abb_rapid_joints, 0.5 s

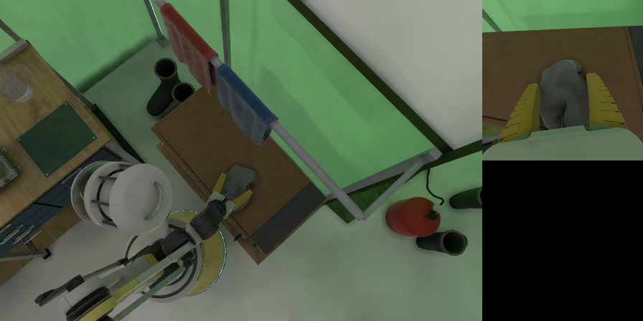R joints -42 -15 144 18 48 155, 277 301 939, 35 62 -70, 87 -49 0, 94. Torso joints 42. Camera 291 115 2287, 0 20 -98, 100 6 1
MoveAbsJ [-41.9,-14.6,144.1,17.9,47.5,154.5], vmax, fine, tool0;
g_MoveTo 93.7;
Set_torso [41.8];

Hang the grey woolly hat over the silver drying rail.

MoveAbsJ [-42.0,-12.7,146.1,17.7,47.8,154.7], vmax, fine, tool0;
g_MoveTo 93.6;
